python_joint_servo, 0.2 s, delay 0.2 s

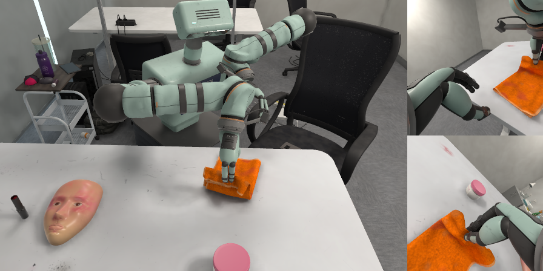R joints 126 74 -92 107 129 -130 158, 534 -277 71, 1 -1 -100, 53 -85 2, 0, tips 14 30 105, 19 42 106, 5 43 105. L joints 136 46 -82 128 -139 94 -63, 418 -69 95, 23 -51 -83, -96 -25 -11, 40, tips 12 -13 104, 18 -65 105, 4 -66 105. Torso joints 170. Camera 881 -682 603, -59 54 -61, 68 73 0
right.servo_j([2.202, 1.290, -1.612, 1.863, 2.256, -2.276, 2.754])
right.gripper.move(0.000)
right.move_thumb(0.014, 0.030, 0.105)
right.move_index(0.019, 0.042, 0.106)
right.move_middle(0.005, 0.043, 0.105)
left.servo_j([2.380, 0.798, -1.429, 2.228, -2.432, 1.635, -1.104])
left.gripper.move(0.040)
left.move_thumb(0.012, -0.013, 0.104)
left.move_index(0.018, -0.065, 0.105)
left.move_middle(0.004, -0.066, 0.105)
torso.move(0.170)

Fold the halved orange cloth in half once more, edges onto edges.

right.servo_j([2.201, 1.288, -1.612, 1.862, 2.258, -2.275, 2.753])
right.move_thumb(0.016, 0.058, 0.093)
right.move_index(0.015, 0.025, 0.098)
right.move_middle(0.004, 0.034, 0.100)
left.gripper.move(0.041)
left.move_thumb(0.013, -0.013, 0.104)
